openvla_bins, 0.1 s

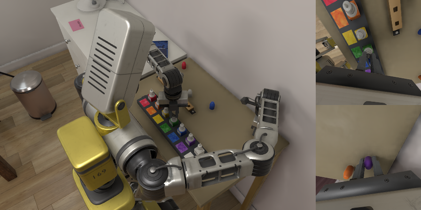R 413 109 1116, 6 64 76, 49 -68 54, 23. L 66 40 1112, 7 65 76, 100 -3 -6, 13. Base. Camera 962, -6 -65 -76

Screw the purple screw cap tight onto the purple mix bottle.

128 128 128 128 128 128 0 128 127 126 129 128 128 66 128 128 128
